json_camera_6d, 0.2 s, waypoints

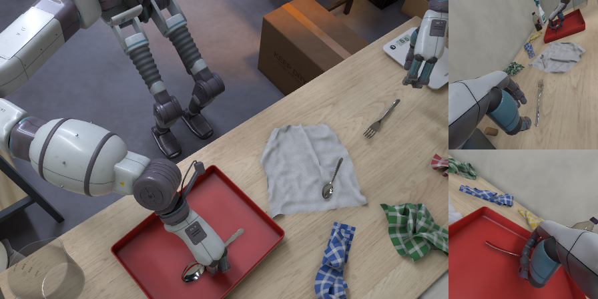R -31 257 922, 7 57 82, 61 63 -49, 0, tips 24 49 133, 28 67 135, 9 55 85. L 505 -210 1060, 1 51 86, 16 -85 50, 34, tips 21 -31 153, 29 -85 155, 6 -85 155. Base. Camera 1790, 0 -50 -87
{"right": {"position": [-0.031, 0.257, 0.922], "rotation": [0.789, -0.534, 0.303, 0.610, 0.626, -0.486], "gripper": 0.000, "thumb": [0.024, 0.049, 0.133], "index": [0.028, 0.067, 0.135], "middle": [0.009, 0.055, 0.085]}, "left": {"position": [0.505, -0.210, 1.060], "rotation": [-0.988, -0.129, 0.088, 0.156, -0.852, 0.500], "gripper": 0.034, "thumb": [0.021, -0.031, 0.153], "index": [0.029, -0.085, 0.155], "middle": [0.006, -0.085, 0.155]}, "base": [0.000, 0.000, 0.000]}

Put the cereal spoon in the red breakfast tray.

{"right": {"position": [-0.031, 0.259, 0.925], "rotation": [0.789, -0.534, 0.303, 0.611, 0.627, -0.484], "gripper": 0.000, "thumb": [0.024, 0.047, 0.133], "index": [0.028, 0.069, 0.135], "middle": [0.009, 0.055, 0.085]}, "left": {"position": [0.505, -0.210, 1.060], "rotation": [-0.988, -0.129, 0.088, 0.156, -0.852, 0.500], "gripper": 0.034, "thumb": [0.021, -0.031, 0.153], "index": [0.029, -0.085, 0.155], "middle": [0.006, -0.085, 0.155]}, "base": [0.000, 0.000, 0.000]}
